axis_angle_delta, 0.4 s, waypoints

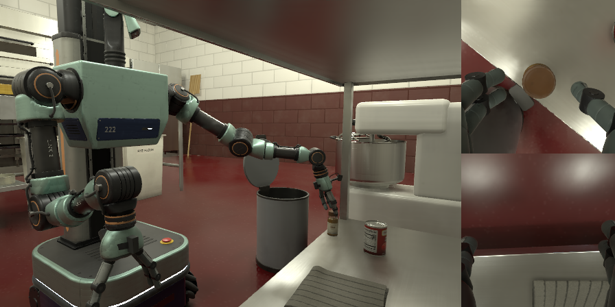R 423 -238 320, 5 0 -100, 0 100 0, 126, tips 0 -75 146, 12 74 147, -12 74 147. L 564 664 315, 25 19 -95, 60 -80 0, 69, tips 0 44 146, 12 -42 146, -12 -42 146. Camera 943 -580 676, -59 80 -10, 81 59 0

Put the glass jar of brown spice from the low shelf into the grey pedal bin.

right position: 0.0 0.0 0.0
left position: 0.5 0.3 -1.9; rotation: 0.91 -0.38 0.17 0.2; gripper: 5.7; thumb: 0.0 -0.6 0.0; index: 0.0 0.8 0.0; middle: 0.0 0.8 0.0
